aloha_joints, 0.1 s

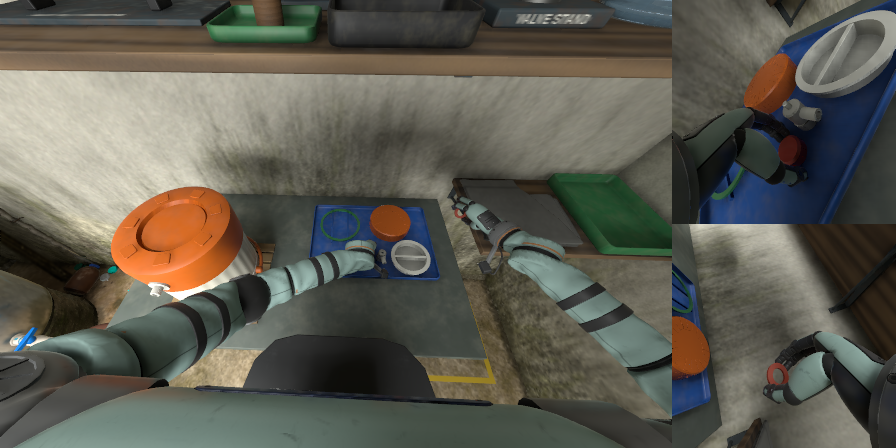R joints 0 57 -16 110 31 -13 5, 486 -326 1015, 71 -1 -71, 58 57 58, 29, tips 14 18 104, 20 59 105, 6 60 105. L joints 40 -2 -61 58 19 -60 70, 451 -91 798, 0 0 -100, -94 34 0, 48, tips 13 -9 105, 20 -70 106, 5 -70 105. Torso joints 371. Base. Camera 78 1 1494, 59 3 -80, 4 -100 0
[0.692, -0.027, -1.063, 1.006, 0.336, -1.054, 1.228, 0.60, 0.013, -0.009, 0.105, 0.020, -0.070, 0.106, 0.005, -0.070, 0.105, 0.004, 1.000, -0.275, 1.918, 0.537, -0.222, 0.088, 0.36, 0.014, 0.018, 0.104, 0.020, 0.059, 0.105, 0.006, 0.060, 0.105, 0.371, 0.000, 0.000, 0.000]

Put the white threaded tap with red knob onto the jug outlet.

[0.692, -0.027, -1.062, 1.006, 0.337, -1.055, 1.228, 0.52, 0.013, -0.014, 0.105, 0.020, -0.065, 0.106, 0.005, -0.064, 0.105, 0.004, 1.000, -0.276, 1.918, 0.537, -0.221, 0.088, 0.32, 0.014, 0.020, 0.104, 0.020, 0.058, 0.105, 0.005, 0.059, 0.105, 0.371, 0.000, 0.000, 0.000]
